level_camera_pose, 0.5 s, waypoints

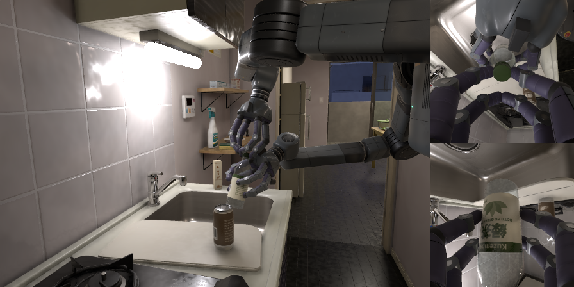R 64 277 890, -75 39 -53, 58 1 -82, 57, tips 22 -38 176, 22 38 176, -22 26 173, -22 -27 173. L 89 170 907, -31 92 -23, 72 7 -69, 21, tips 22 19 175, 22 -21 175, -22 -7 170, -22 7 170. Camera 376, 0 15 99, 100 3 0
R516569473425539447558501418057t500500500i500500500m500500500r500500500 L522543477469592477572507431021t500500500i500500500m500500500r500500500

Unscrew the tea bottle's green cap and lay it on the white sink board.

R516568472413528461541501409075t500492500i500509500m500520503r500481503 L517542472485598488573503431006t500475488i500537482m500521488r500479488
